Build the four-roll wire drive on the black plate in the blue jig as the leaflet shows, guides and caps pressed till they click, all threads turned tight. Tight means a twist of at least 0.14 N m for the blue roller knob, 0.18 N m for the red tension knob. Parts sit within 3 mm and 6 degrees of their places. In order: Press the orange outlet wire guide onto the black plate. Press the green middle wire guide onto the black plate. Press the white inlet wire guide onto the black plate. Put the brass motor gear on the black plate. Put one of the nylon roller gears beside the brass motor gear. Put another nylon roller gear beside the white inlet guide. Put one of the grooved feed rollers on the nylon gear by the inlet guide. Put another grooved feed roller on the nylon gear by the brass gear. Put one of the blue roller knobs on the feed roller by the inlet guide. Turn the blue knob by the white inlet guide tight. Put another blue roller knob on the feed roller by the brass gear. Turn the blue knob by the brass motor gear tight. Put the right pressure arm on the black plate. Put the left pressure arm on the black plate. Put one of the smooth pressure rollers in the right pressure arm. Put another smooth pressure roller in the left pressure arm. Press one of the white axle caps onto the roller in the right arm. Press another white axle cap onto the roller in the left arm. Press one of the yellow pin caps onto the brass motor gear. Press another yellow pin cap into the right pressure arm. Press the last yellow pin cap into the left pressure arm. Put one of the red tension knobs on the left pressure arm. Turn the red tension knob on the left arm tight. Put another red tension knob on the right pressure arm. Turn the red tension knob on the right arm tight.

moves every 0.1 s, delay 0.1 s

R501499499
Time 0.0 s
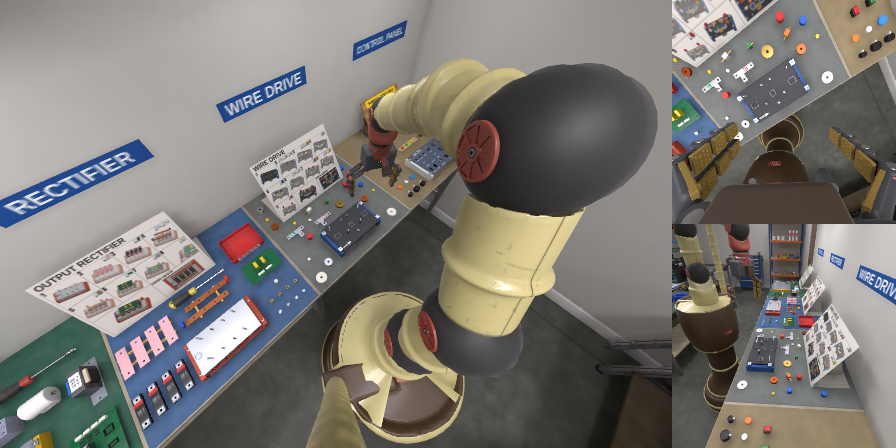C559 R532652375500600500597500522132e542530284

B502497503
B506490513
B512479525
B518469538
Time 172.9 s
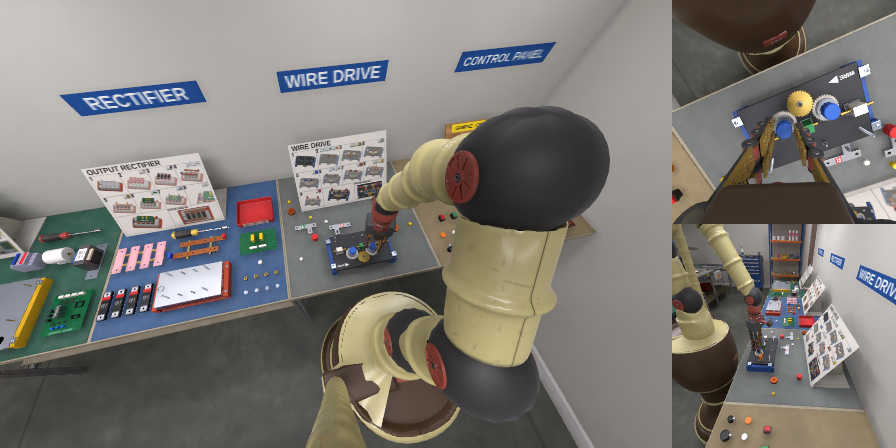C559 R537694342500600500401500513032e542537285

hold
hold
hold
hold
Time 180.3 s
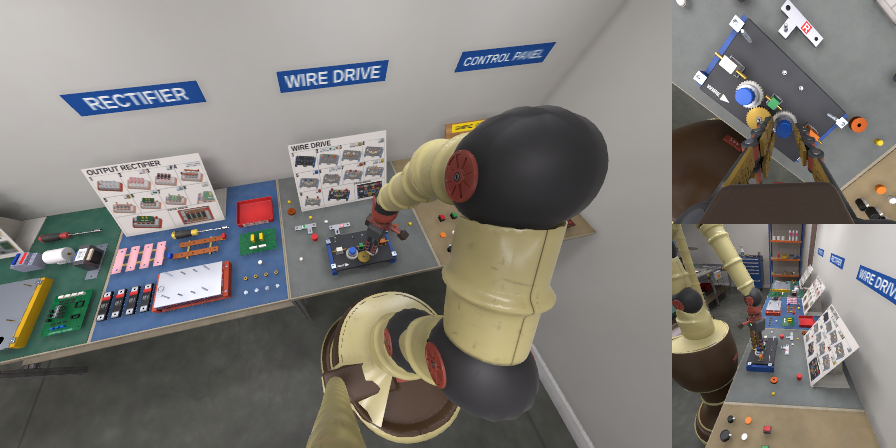C559 R537694342500600500547500588032e542537285

R501498499500447500500
R501499499500447500500
R501499499500447500500
R501499499500447500500
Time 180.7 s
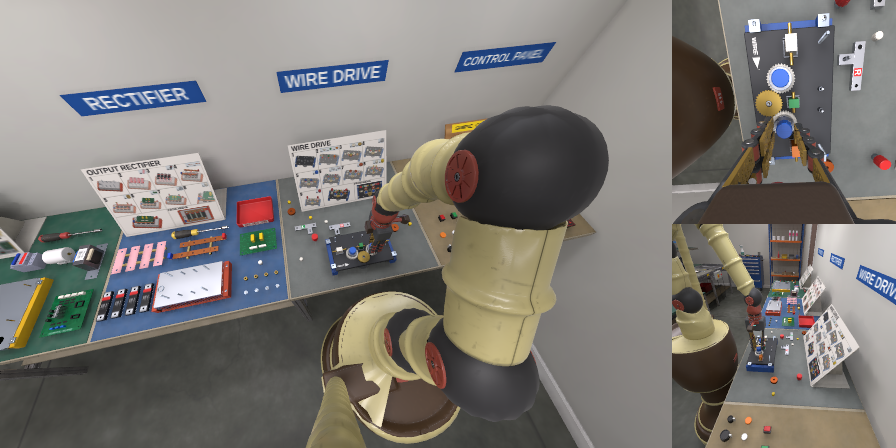C559 R537694342500600500472500596032e542537285

R501498500500448500500
R501498499501448500500
R500499499501449500500
R500499499500456500500
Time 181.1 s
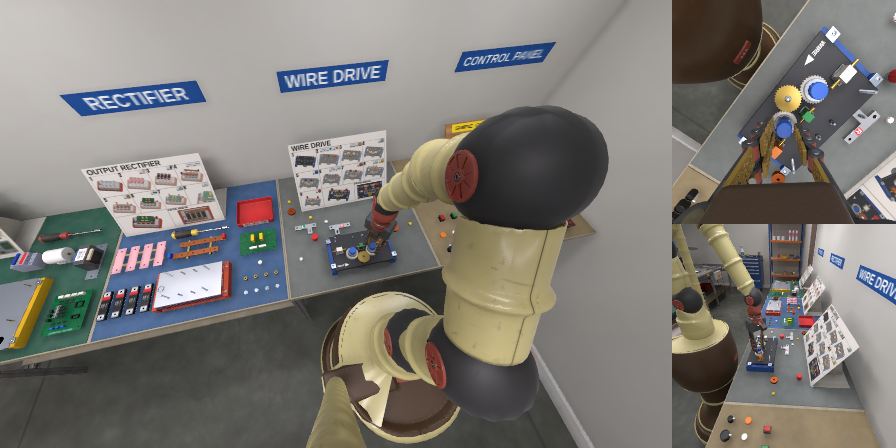C559 R537694342500600500414500550032e542537285

R501499499500467500500
R501498499500482500500
R501498499
hold
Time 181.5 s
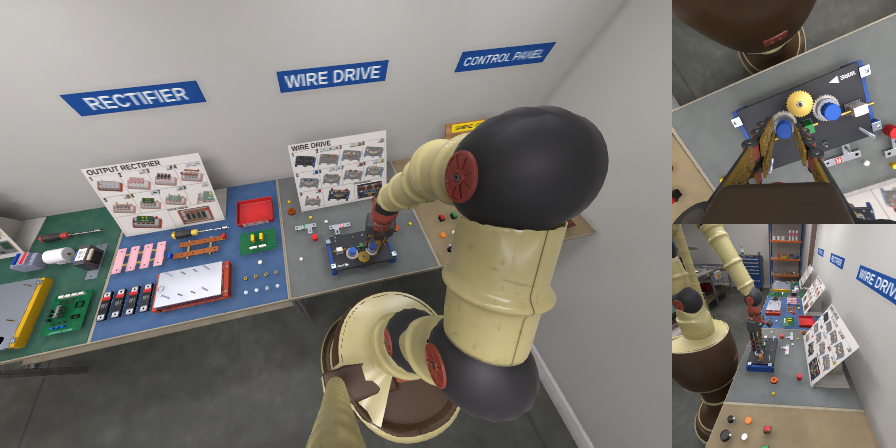C559 R537694342500600500401500512032e542537285

hold
R501499499500500500484
hold
hold
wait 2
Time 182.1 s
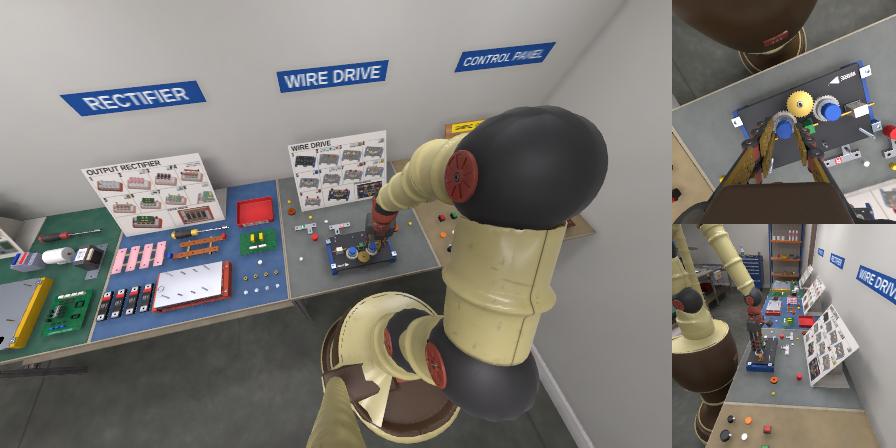C559 R537694342500600500401500512032e542537285

hold
hold
hold
R501499499500503500500
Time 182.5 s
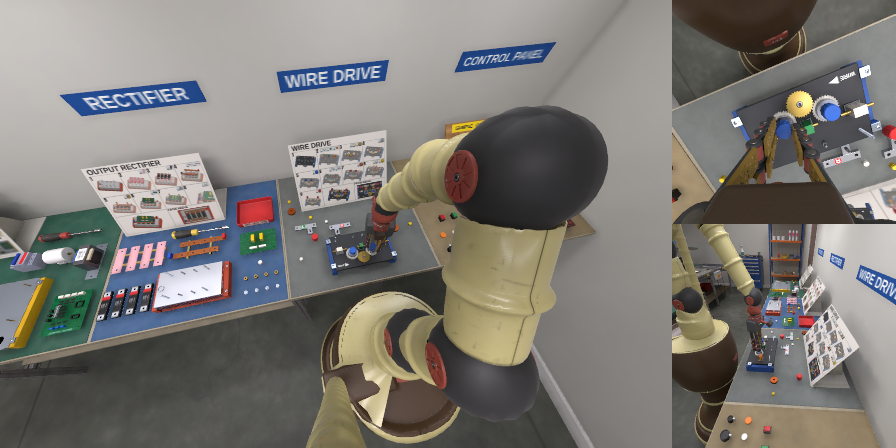C559 R537694342500600500401500512024e542537285

R501499499500514500500
R501499499500527500500
R501499499500540500500
R501499499500549500500
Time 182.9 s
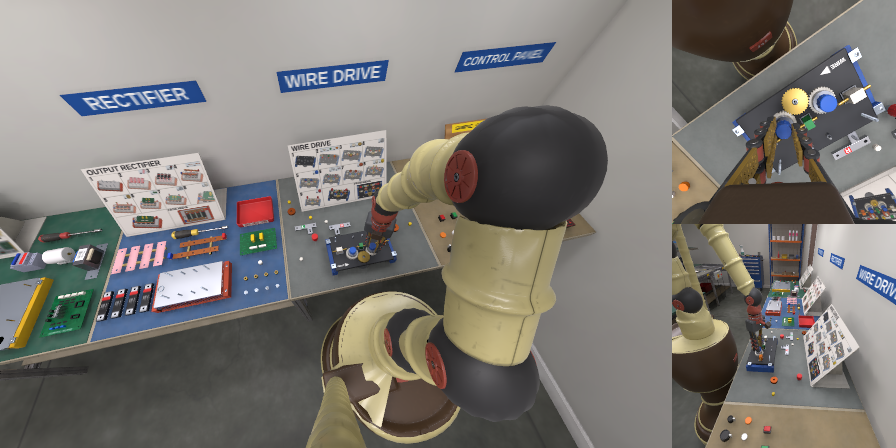C559 R537694342500600500408500539024e542537285

R502499499500552500500
R502499499500553500500
R502499499500553500500
R502499499500553500500
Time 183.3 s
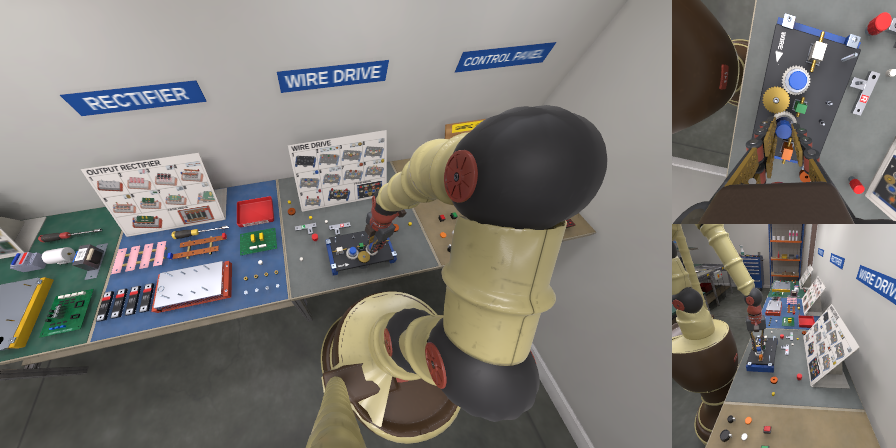C559 R537694342500600500460500591024e542537285

R502499499500553500500
R502499499500553500500
R502499498500553500500
R502499498500553500500
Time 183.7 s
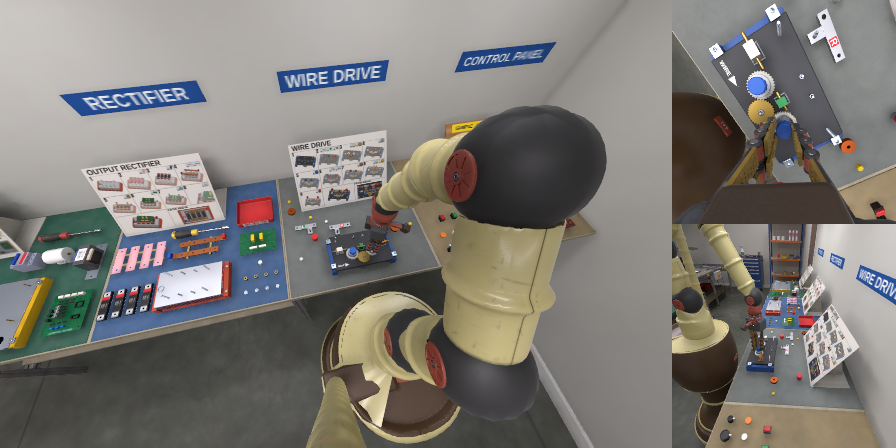C559 R537694342500600500535500594024e542537285

R501499498500553500500
R501499498500553500500
R501499498500553500500
R501499498500553500500
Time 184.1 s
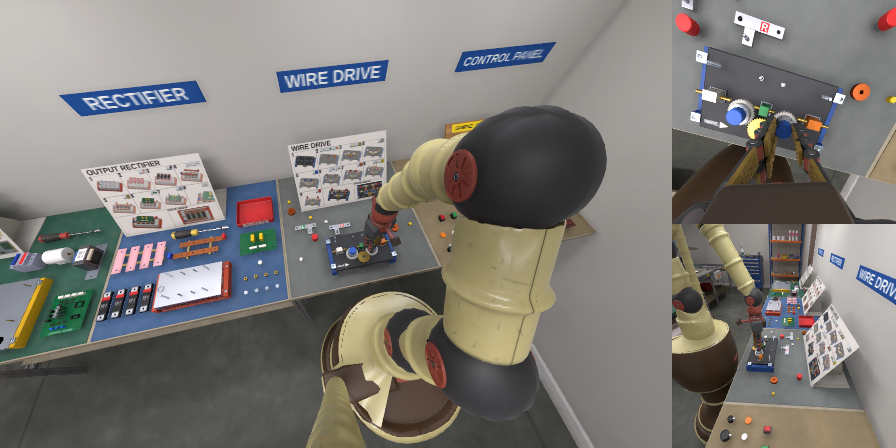C559 R537694342500600500590500543024e542537285

R501499498500553500500
R501499498500553500500
R501499498500553500500
R500499498500553500500
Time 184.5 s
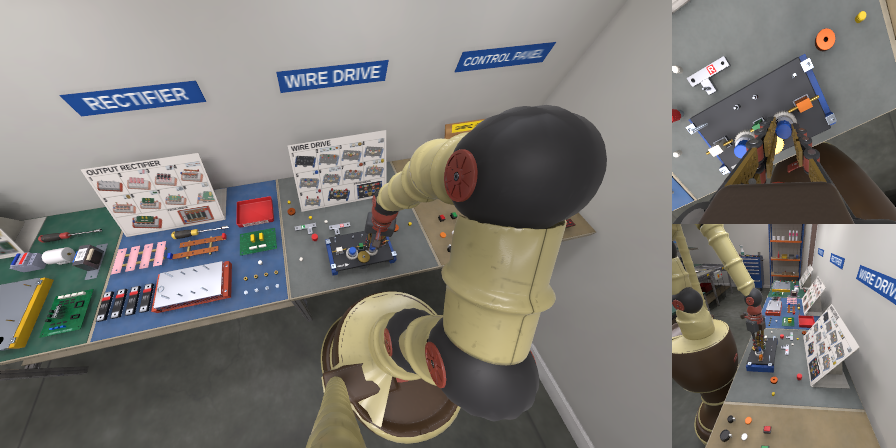C559 R537694342500600500595500468024e542537285

R500499498500553500500
R500499498500553500500
R500499498500553500500
R500499499500553500500
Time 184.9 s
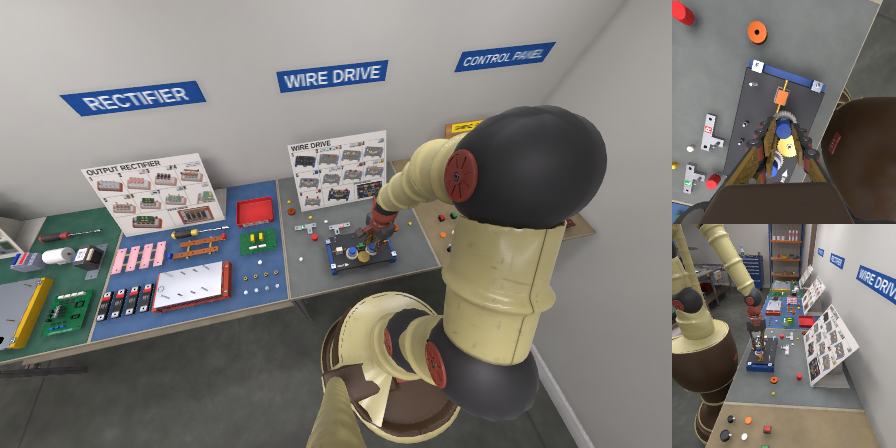C559 R537694342500600500545500411024e542537285

R500499499500553500500
R500499499500553500500
R500499499500553500500
R500499499500553500500
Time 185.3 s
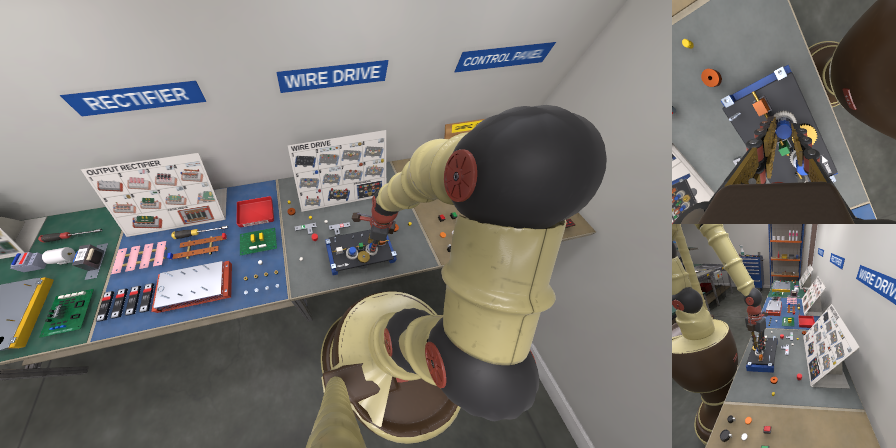C559 R537694342500600500470500405024e542537285

R500499499500553500500
R500499499500551500500
R501499499500543500500
R501499500500533500500
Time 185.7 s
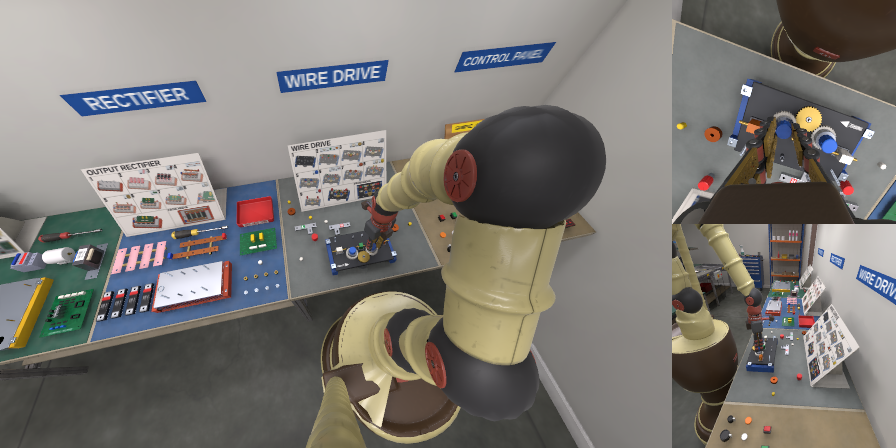C559 R537694342500600500413500450024e542537285

R501499500500518500500
hold
hold
R501499500500500500510
R501499500500500500508
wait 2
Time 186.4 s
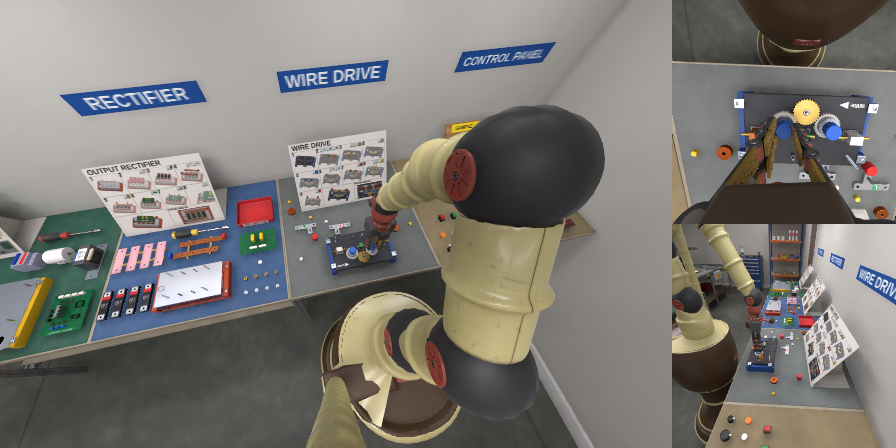C559 R537694342500600500404500471024e542537286

hold
hold
R501498498500497500500
R501498498501486500500
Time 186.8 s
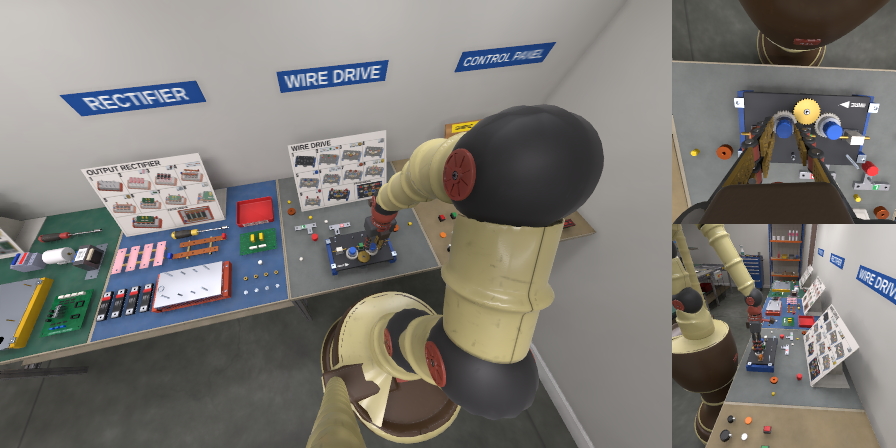C559 R537695342500600500404500471032e542537286

R501498499501473500500
R501499499500460500500
R500499499499452500500
R500499499500448500500
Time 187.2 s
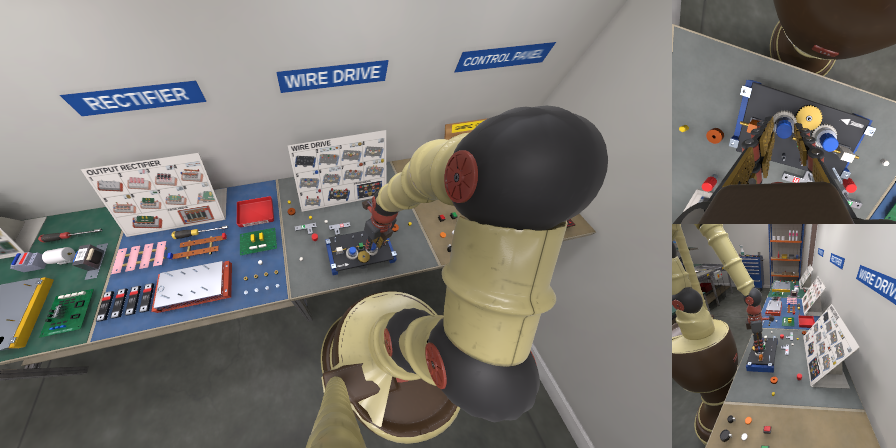C559 R537694342500600501421501439032e542537285

R501498499500447500500
R501498499500447500500
R501499499500447500500
R501499499500447500500
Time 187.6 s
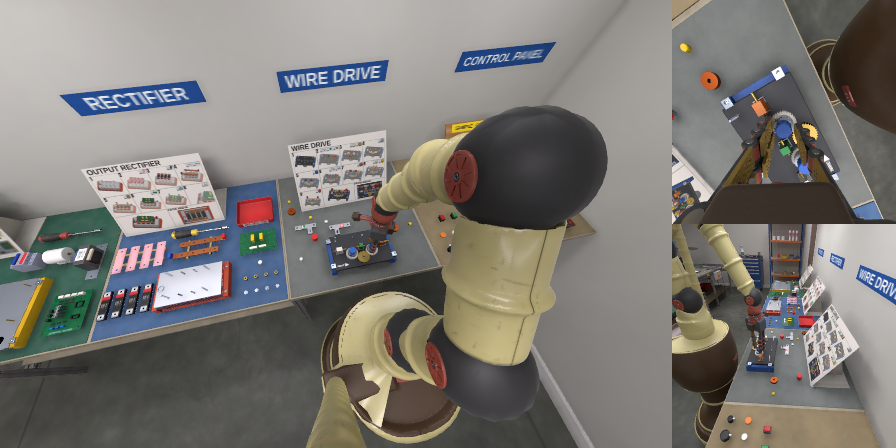C559 R537694342500600500485500401032e542537285

R501499499500447500500
R501499499500447500500
R501499499500448500500
R501498499500448500500
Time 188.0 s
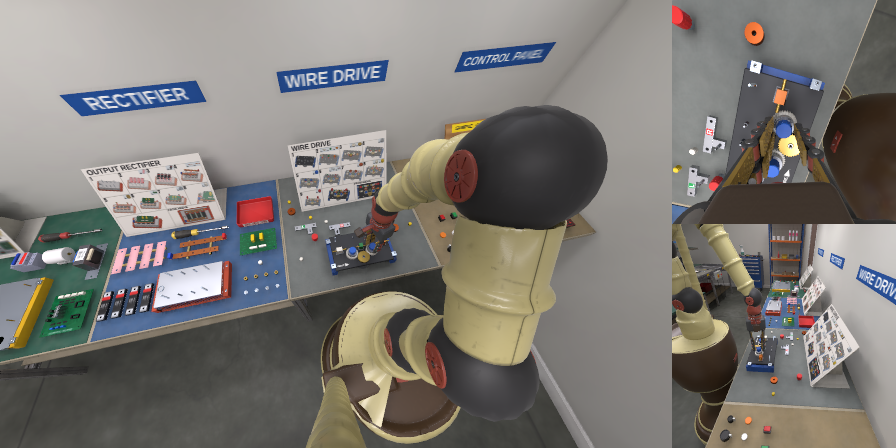C559 R537694342500600501558500419032e542537285

R501498499500447500500
R501499499500447500500
R501499499500447500500
R501499500500447500500
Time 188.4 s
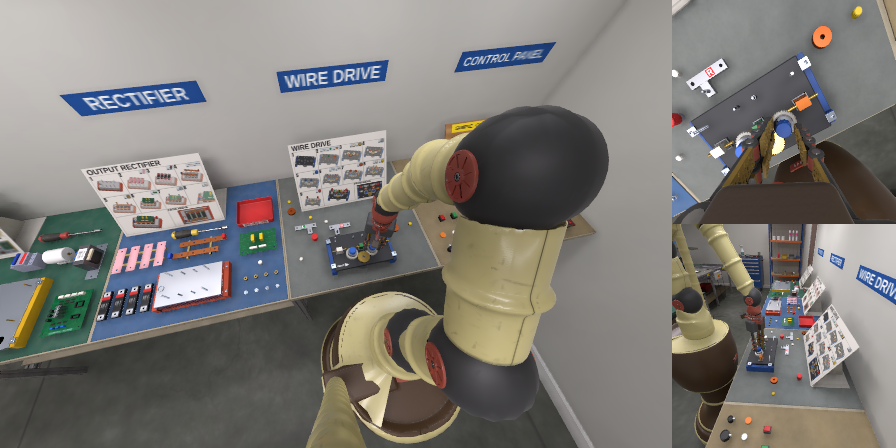C559 R537694342500600500598500482032e542537285

R501498500500447500500
R501499499500447500500
R500499499500447500500
R500499499500448500500
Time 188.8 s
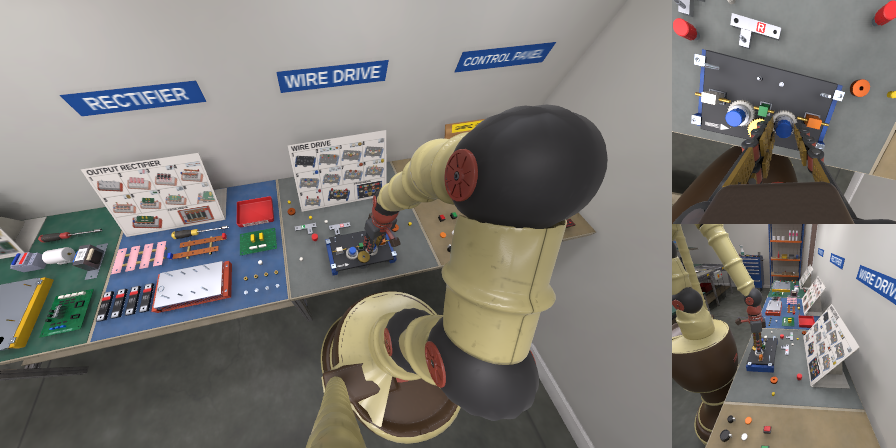C559 R537694342500600500583500556032e542537285

R501498500501448500500
R501498499501447500500
R501499499500447500500
R501499499500447500500
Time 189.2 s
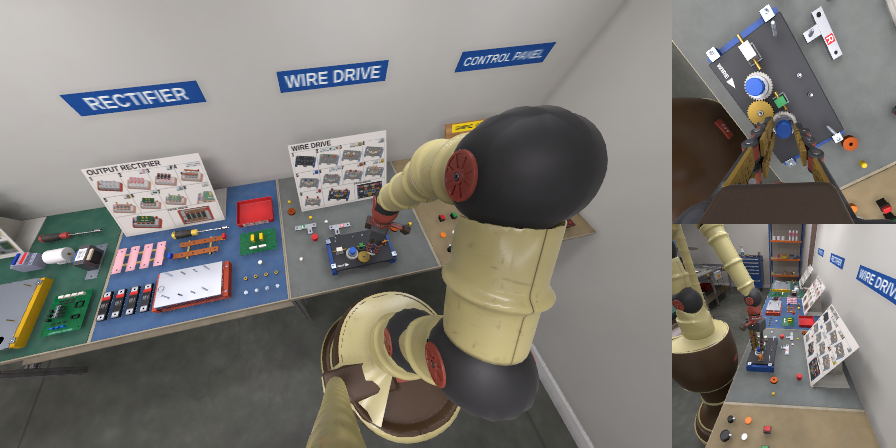C559 R537694342500600500521500598032e542537285

R501499500500447500500
R501498499501447500500
R500498499501447500500
R500498499500448500500
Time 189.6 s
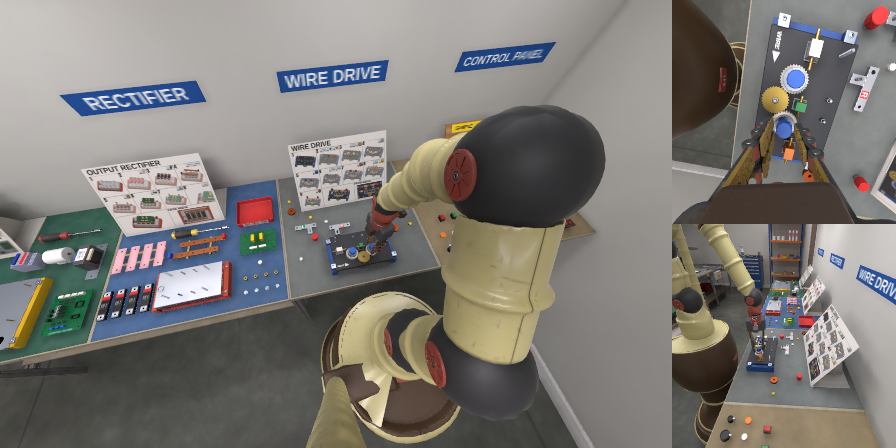C559 R537694342500600500446500584032e542537285

R501499499500450500500
R501499499500457500500
R501499499500467500500
R501499499500481500500
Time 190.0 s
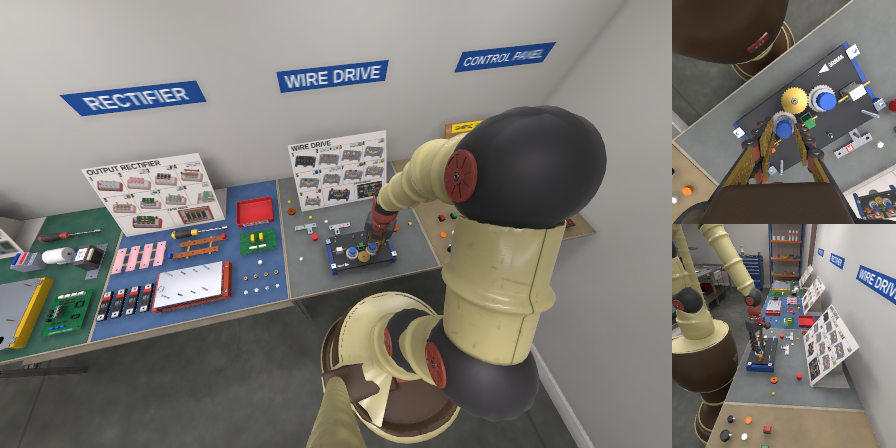C559 R537694342500600500404500529032e542537285

hold
hold
R501498499500501500484
hold
hold
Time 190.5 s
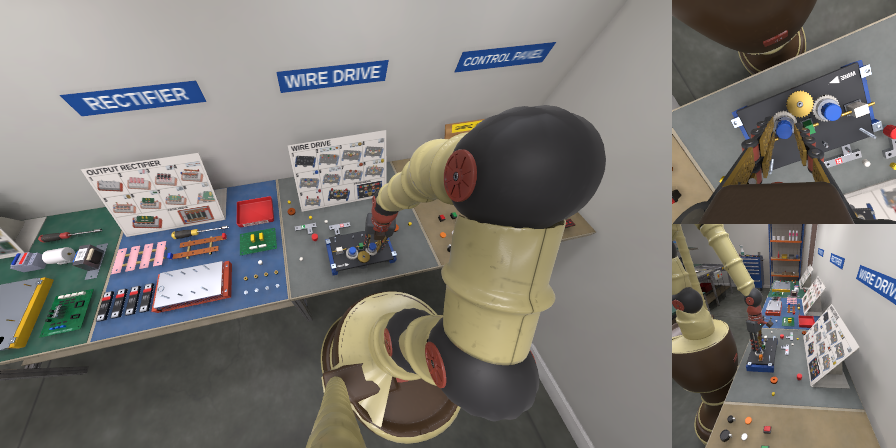C559 R538694342500600500401500513032e542537285

hold
hold
hold
hold
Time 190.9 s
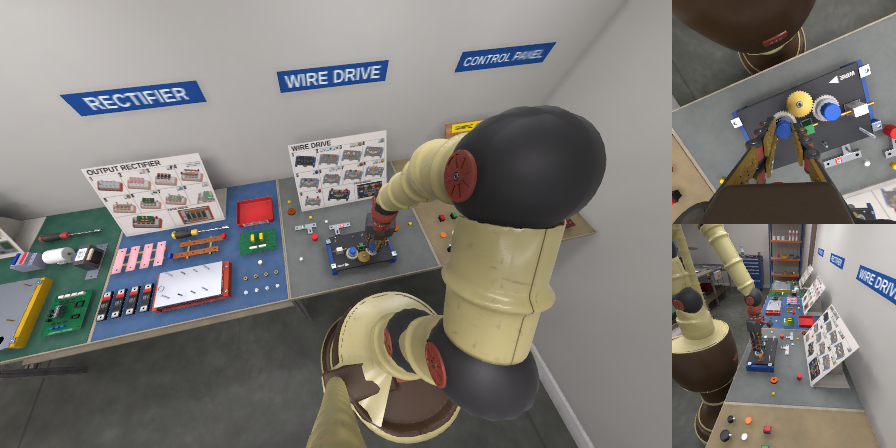C559 R537694342500600500401500513025e542537285

hold
hold
R501499499501508500500
R501499499500520500500
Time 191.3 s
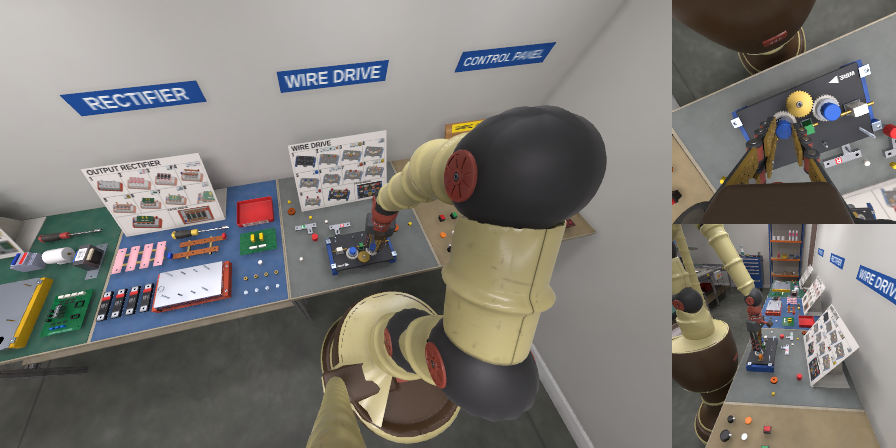C559 R537694342500600500401500514024e542537285

R501499500500534500500
R501499499500545500500
R501499499500551500500
R502499499500553500500
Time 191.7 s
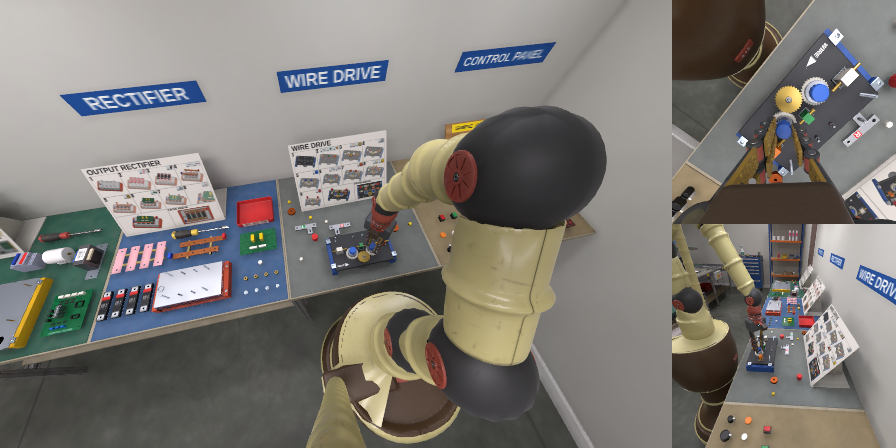C559 R537694342500600500422500563024e542537285

R502499499500553500500
R502499499500553500500
R502499499500553500500
R502499499500553500500
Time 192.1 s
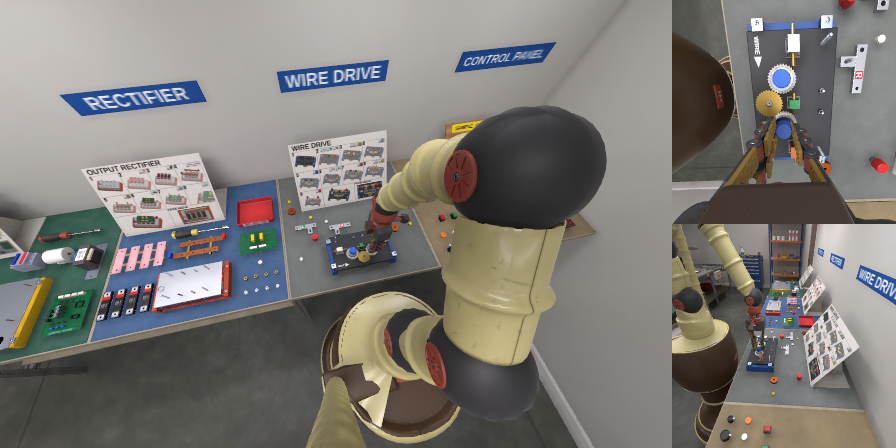C559 R537694342500600500488500599024e542537285

R502499499500553500500
R502499498500553500500
R502499498500553500500
R501499498500553500500
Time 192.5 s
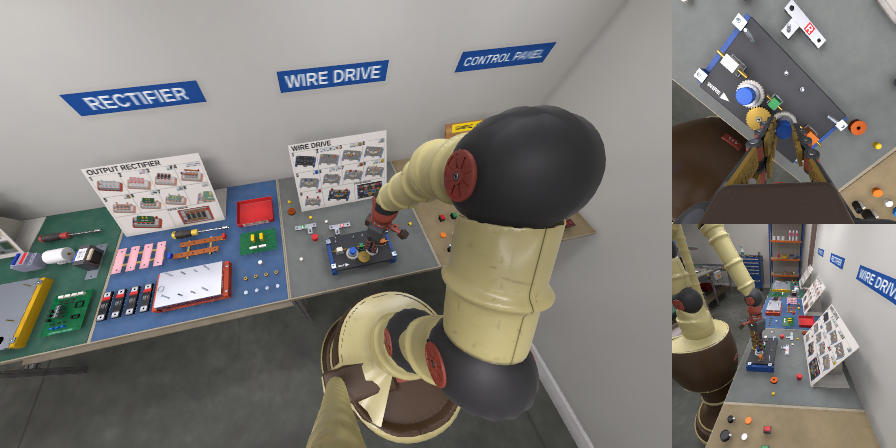C559 R537694342500600500561500579024e542537285

R501499498500553500500
R501499498500553500500
R501499498500553500500
R501499498500553500500
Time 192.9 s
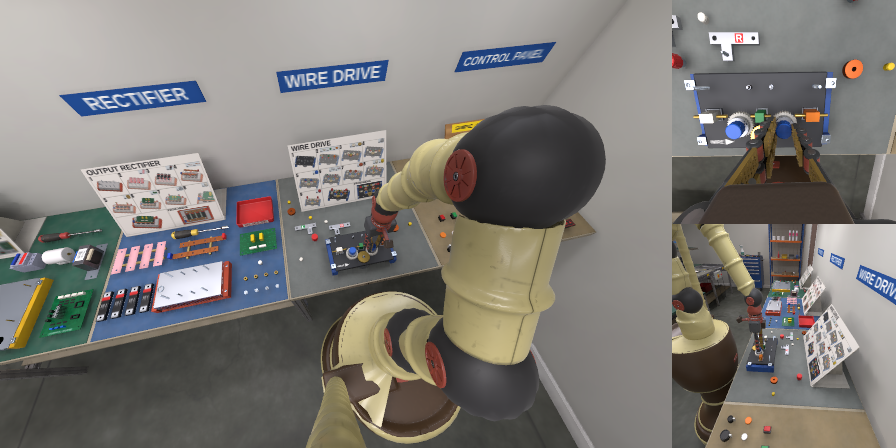C559 R537694342500600500599500514024e542537285

R501499498500553500500
R501499498500553500500
R500499498500553500500
R500499498500553500500
